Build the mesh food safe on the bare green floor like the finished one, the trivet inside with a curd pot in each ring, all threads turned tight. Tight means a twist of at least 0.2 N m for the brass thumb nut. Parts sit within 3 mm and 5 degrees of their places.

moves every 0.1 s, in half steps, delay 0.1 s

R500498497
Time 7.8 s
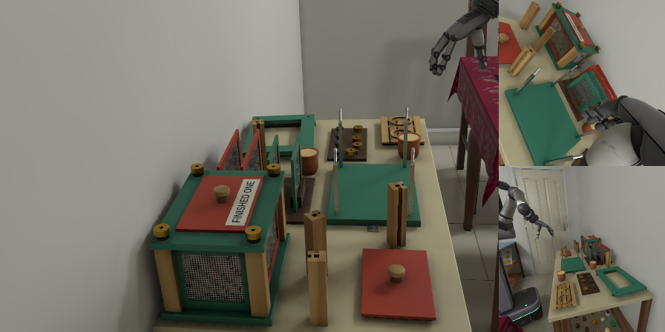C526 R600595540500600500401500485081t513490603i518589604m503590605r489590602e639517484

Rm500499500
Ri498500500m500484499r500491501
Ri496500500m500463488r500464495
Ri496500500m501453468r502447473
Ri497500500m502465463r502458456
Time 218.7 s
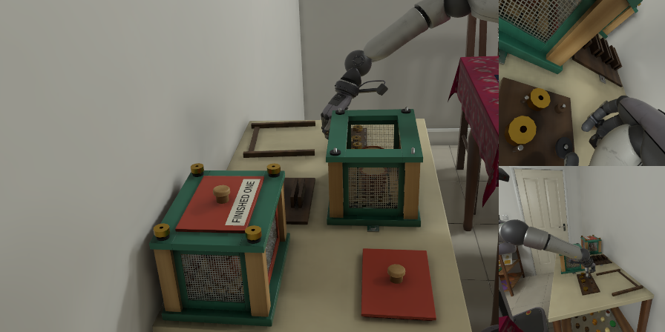C526 R543657602500600500422500438018t514518590i514561591m506536562r492534555e625577623

R502530499
R502526499
R502516499
hold
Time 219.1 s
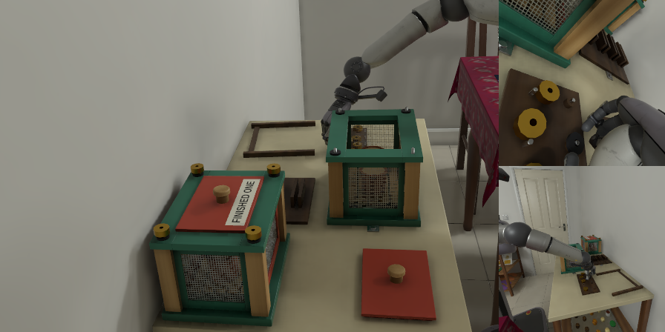C526 R543662602501600500422501437018t514518590i514561591m506536562r492534555e623580622

hold
Rt501504500i501496500
Rt501505500i501495500
Ri501495500
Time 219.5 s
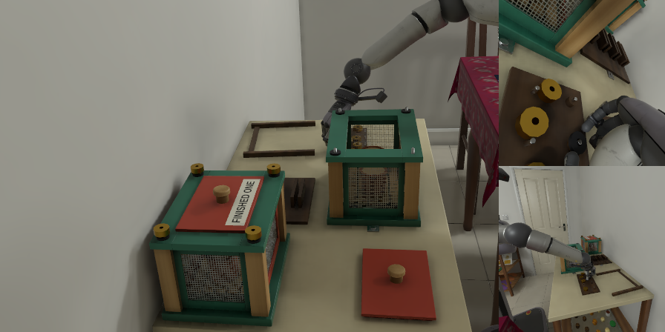C526 R543662602501600500422501437015t514520590i514559591m506536562r492534555e623580622

Ri500495500
Ri500495500
Rt500502500i500495500
Rt499499499i500499499
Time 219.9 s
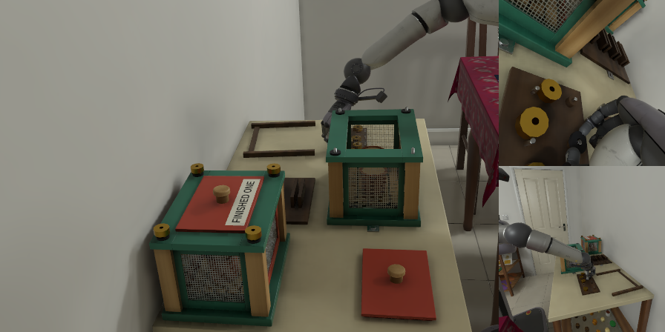C526 R543662602501600500422501437010t515522590i515554592m506536562r492534555e623580622

Rt500501499i501498498m500500498r500501498
Rm500500497r500500497
Rt500504499i500497499
Rm500500497r500500498
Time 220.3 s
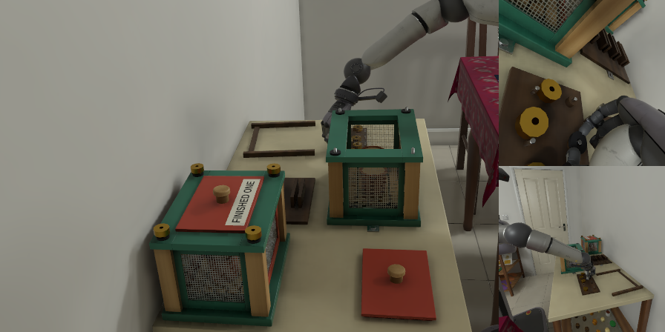C526 R543662602501600500422501437009t514523590i515553591m506536559r492534553e623580622

Rr500500498
Rm500500498
Rm500501498r500501498
R500496497
R500476497
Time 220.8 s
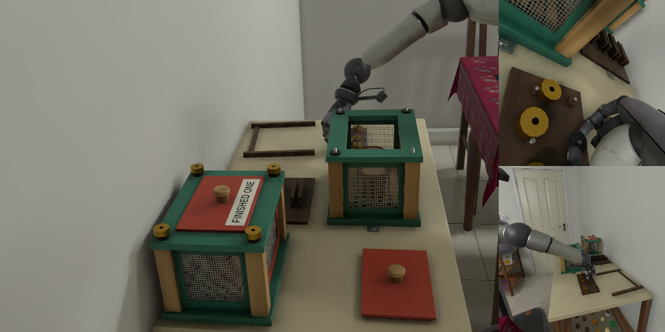C526 R543662602501600500422501437008t514524590i515553591m506537556r492535550e623580622

R500448497
R502414499e529468515
R502388499e536464517
R502374496
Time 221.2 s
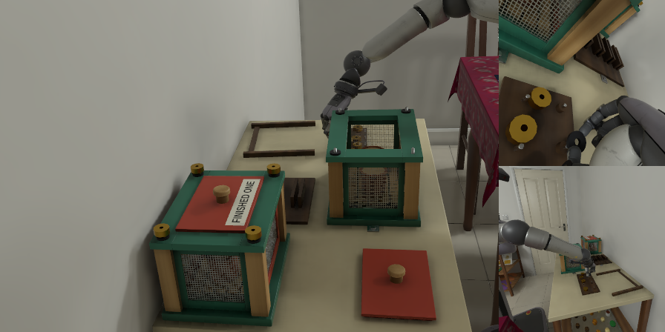C526 R543655602501600500422500437008t514524590i515553591m506537556r492535550e625577623

R503370488500502500500
R510378464500506500500
R516394439500510500500
R524422410500514500500
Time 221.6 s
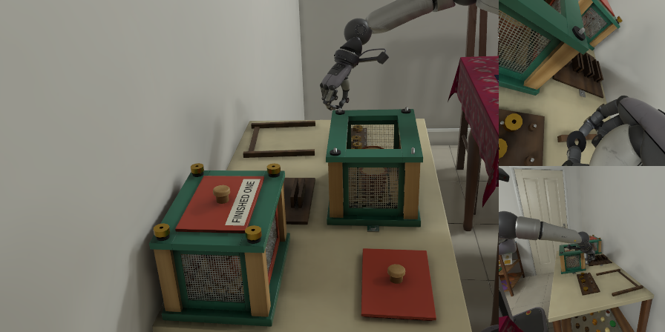C526 R544631599500600500421500438008t514524590i515553591m506537556r492535550e632568626

R530450391500516500500e509458493
R533474376500518500500e497452482
R534486370500520500500e484440469
R534492370500520500500e473430455
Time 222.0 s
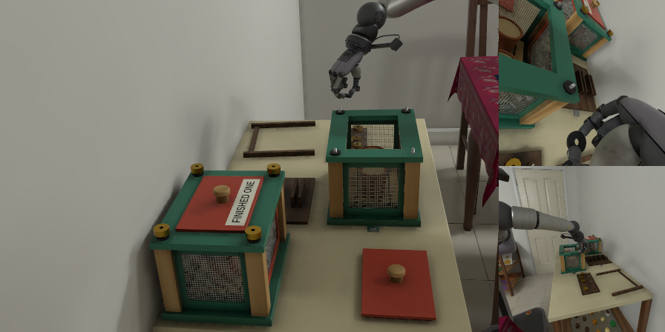C526 R549622580500600500416500446008t514524590i515553591m506537556r492535550e632559623

R534494370500522500500e465424441
R534494370498522501500
R535496369497522500500
R535496369497520500500
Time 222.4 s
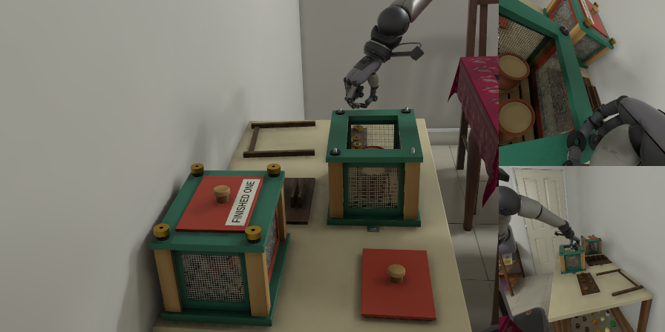C526 R553622561500600501410500456008t514524590i515553591m506537556r492535550e627549615

R532494369497520500500e455454409
R534494370498522501500e453466407
R534494370498522501500
R534494370498522501500
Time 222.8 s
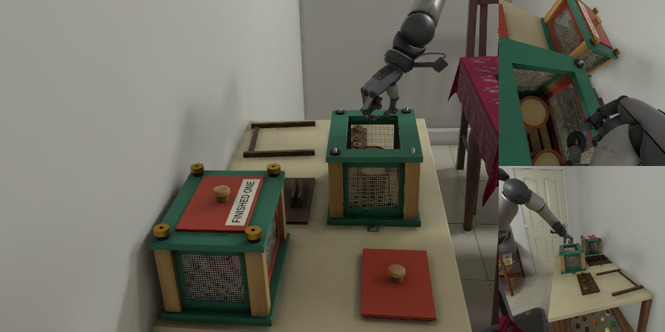C526 R559621536500600501405500469008t514524590i515553591m506537556r492535550e617538595

R534496370497520500500
R533496379499518498500
R529498394499516498500
R521504426500512500500
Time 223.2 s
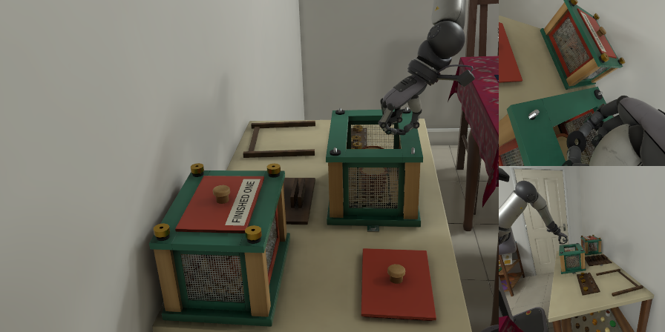C526 R564620516500600500402500479008t514524590i515553591m506537556r492535550e613535580

R511510456
R504510482
hold
R502502499
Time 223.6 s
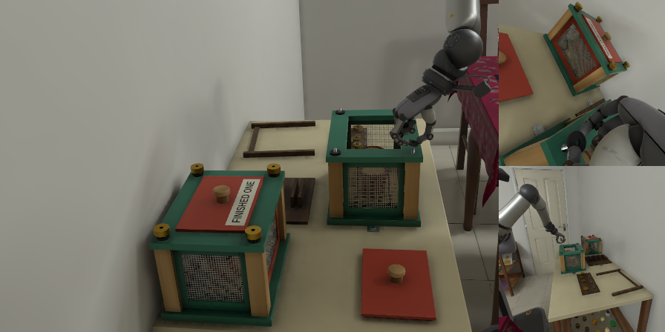C526 R567621506500600500401500484008t514524590i515553591m506537556r492535550e611535570

hold
Rt501501499
hold
hold
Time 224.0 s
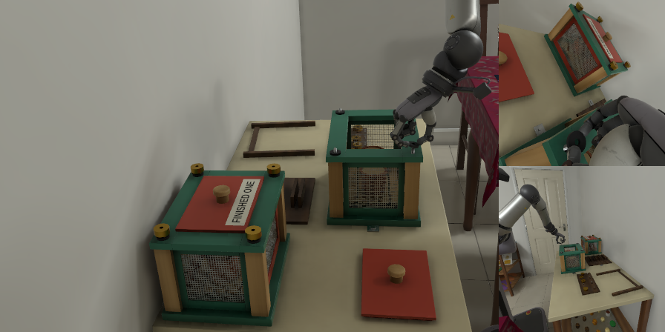C526 R567622506500600500401500484008t515524590i515552591m506537556r492535550e611535569

hold
R501500502500502500500
hold
hold
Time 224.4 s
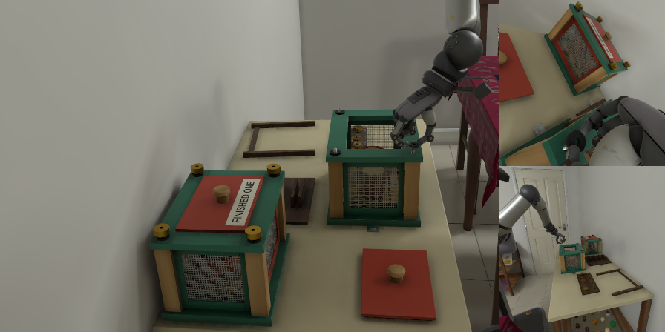C526 R567622507500600500401500485008t515524590i515552591m506537556r492535550e611535569

hold
R500506500
R501514502e491510502
R501520502
R502522499
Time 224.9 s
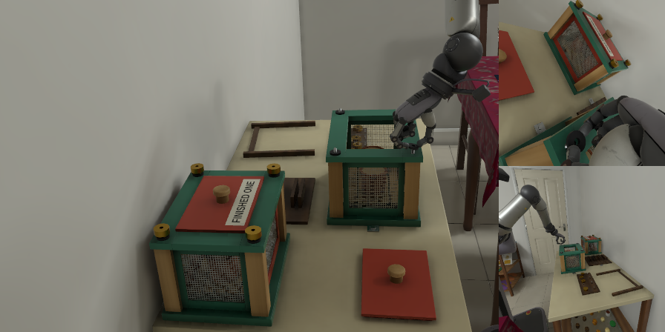C526 R567624507500600500401500485008t515524590i515552591m506537556r492535550e610536570

hold
hold
hold
R502490499
